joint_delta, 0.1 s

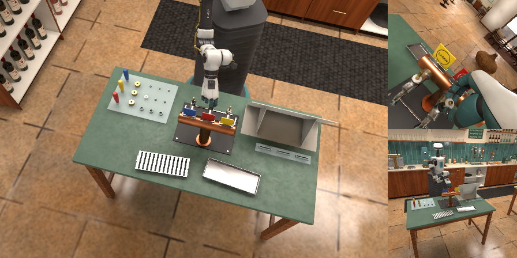R joints 30 10 105 1 -96 14, 545 -306 257, 4 0 -100, 97 -26 4, 14, tips 15 32 124, 24 61 125, 7 62 125, -10 42 58, -22 41 53. Torso joints 437. Base. Camera 1274 -680 1552, -42 17 -89, 27 96 6

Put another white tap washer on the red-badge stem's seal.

R493498498498509501486t500505499i499497499m500497499r500500500l501500500 B500500500
